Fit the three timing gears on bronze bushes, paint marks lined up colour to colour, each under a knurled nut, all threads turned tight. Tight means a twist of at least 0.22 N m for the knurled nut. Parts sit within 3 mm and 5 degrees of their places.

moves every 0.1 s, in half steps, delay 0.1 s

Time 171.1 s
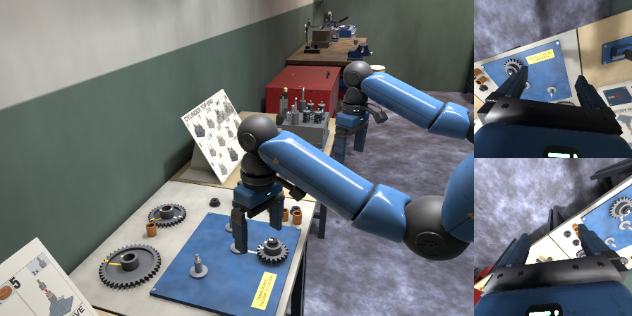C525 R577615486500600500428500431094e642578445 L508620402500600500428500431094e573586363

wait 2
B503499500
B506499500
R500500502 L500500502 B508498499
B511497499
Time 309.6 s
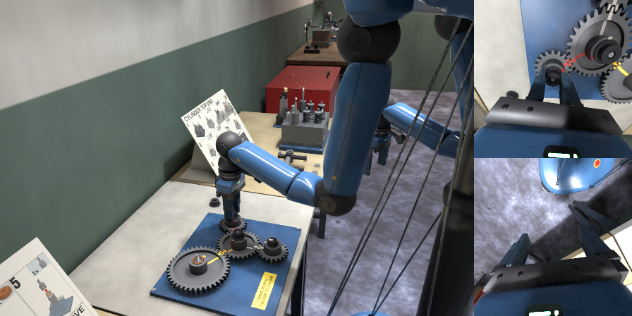C525 R615650532500600500424500435094e667608473 L491658480499600500446500416029e555615434

L500510500498610500500
L500514500500608500500
L500518500500610500500
L500522498498610500500
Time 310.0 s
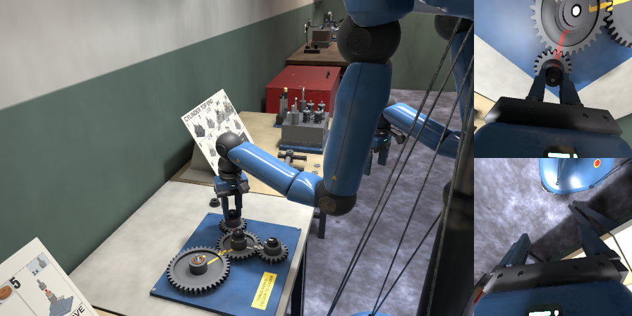C525 R615650532500600500424500435094e667608473 L491659480500600501401500483029e555615434

L500522498500610500500
L500522498500608500500
L500522500500608500500
L500522500500610500500
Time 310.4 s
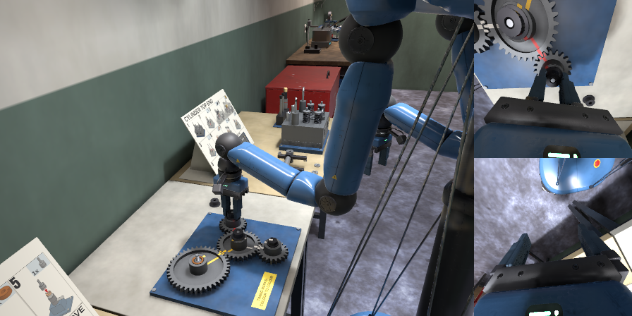C525 R616651532500600500424500435094e667608473 L491659480500600500428500569029e554615435

L500522500500612500500
L500522500500612500500
L498522500500610500500
L500522500500604500500
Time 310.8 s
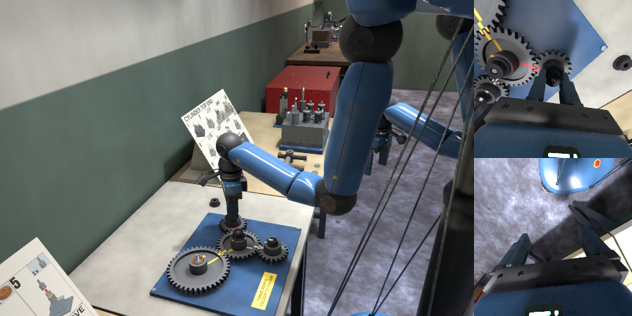C525 R616650532500600500424500435094e667608473 L491659480500600500502500600030e554615435

L500522500500566500500
L500522500500524500500
hold
hold
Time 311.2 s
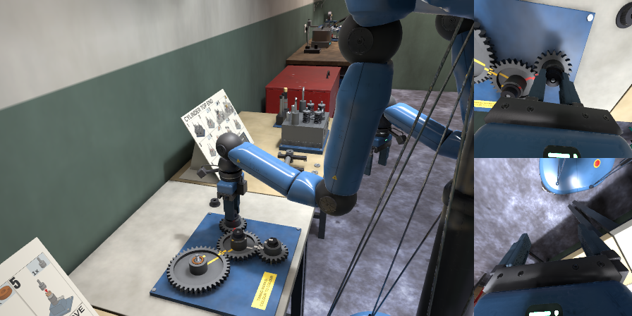C525 R616650532500600500424500435094e667608473 L491659480500600500539500592029e555615435

L500510500
L500500500500504500514
L500498500
L500498500500502500500
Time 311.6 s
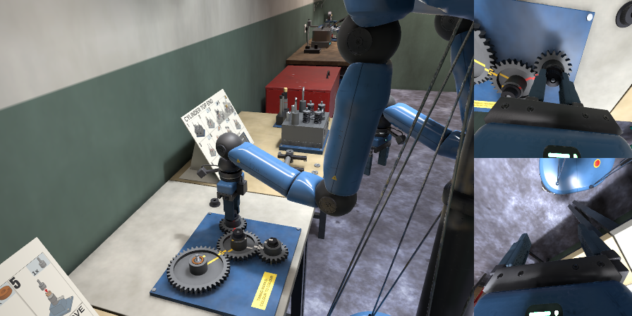C525 R615650532500600500424500435094e667609473 L491659480500600500540500592029e555615434

hold
hold
hold
L500498500500500500513
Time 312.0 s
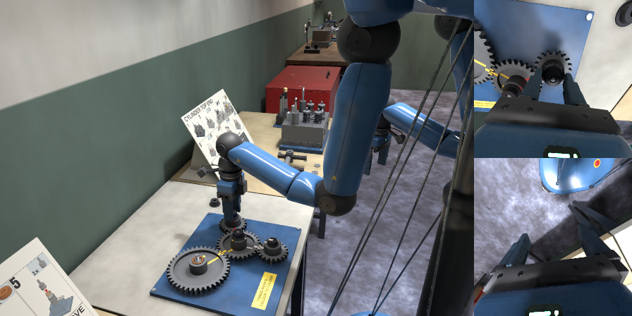C525 R615650532500600500424500435094e667608473 L491659480500600500541500591043e555615434

L500484500500496500500
L500470502500488500500
L498464508500466500500
L495466515500442500500
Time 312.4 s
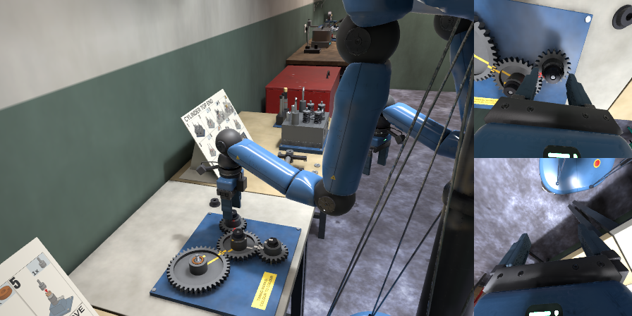C525 R615650532500600500424500435094e667608473 L491654480500600500533500594056e554615435

L488480528500428500500
L484494540500422500500
L481504543500422500500
L481508543500422500500
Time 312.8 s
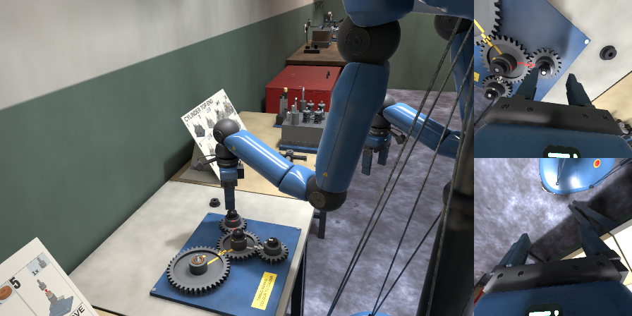C525 R615650532500600500424500435094e667608473 L488651487499600500478500598056e548614441

L483508543500422500500
L483506542500420500500
L483506542502420500500
L481508543502422500500
